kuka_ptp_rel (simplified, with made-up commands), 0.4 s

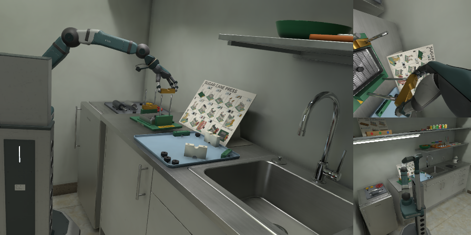R joints 99 29 71 33 -46, -67 -691 1122, -47 -23 -85, 43 -90 0, 86, tips 16 -4 124, 22 97 126, 5 98 125. Torso joints 571. Base. Camera -1563 -354 1371, 93 -26 -25, -23 -97 12

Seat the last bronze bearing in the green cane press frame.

PTP_REL {A1 0.05, A2 0.19, A3 1.37, A4 -1.56, A5 -0.03}
GRIP(71.2)
